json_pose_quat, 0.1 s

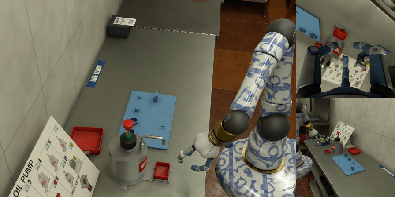R 343 162 143, 48 -9 -87, 6 100 -7, 43, tips 0 -30 147, 26 15 146, -26 15 146. Base. Camera 374 1039 1159, 10 -75 -65, -99 -15 2
{"arm": {"position": [0.343, 0.162, 0.143], "rotation": [0.251, 0.019, 0.967, -0.040], "gripper": 0.043, "thumb": [0.000, -0.030, 0.147], "index": [0.026, 0.015, 0.146], "middle": [-0.026, 0.015, 0.146]}, "base": [0.000, 0.000, 0.000]}

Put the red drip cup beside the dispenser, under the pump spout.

{"arm": {"position": [0.328, 0.162, 0.146], "rotation": [0.248, 0.019, 0.968, -0.043], "gripper": 0.044}}
